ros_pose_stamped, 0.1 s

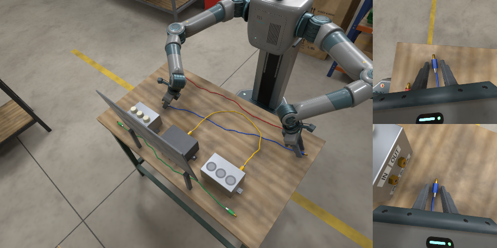R 754 -260 17, 10 -44 -89, -97 -23 0, 34. L 584 481 16, -10 42 -90, 97 23 0, 34. Base. Camera 1267 512 1041, -37 -46 -81, -66 74 -11
right_pose: {position: {x: 0.7538, y: -0.2597, z: 0.0165}, orientation: {x: 0.762, y: -0.604, z: 0.181, w: 0.146}}
right_gripper: {position: 0.0344}
left_pose: {position: {x: 0.5842, y: 0.4811, z: 0.0165}, orientation: {x: -0.606, y: -0.764, z: -0.138, w: 0.177}}
left_gripper: {position: 0.0344}
base: {forward: 0.0000, left: 0.0000, turn_left: 0.000}

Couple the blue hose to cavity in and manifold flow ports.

right_pose: {position: {x: 0.7537, y: -0.2600, z: 0.0161}, orientation: {x: 0.762, y: -0.604, z: 0.181, w: 0.146}}
left_pose: {position: {x: 0.5841, y: 0.4807, z: 0.0163}, orientation: {x: -0.605, y: -0.764, z: -0.139, w: 0.177}}
